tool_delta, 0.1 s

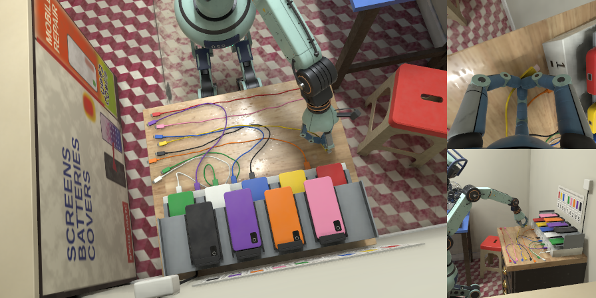R 213 1025 312, 20 91 -37, -65 -16 -74, 1, tips 0 -9 132, 7 4 129, -7 5 132. Base. Camera 1054, -7 96 28, 100 7 0

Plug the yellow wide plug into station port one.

R502503509494499517499t500504497i498499499m506496496 B500500500
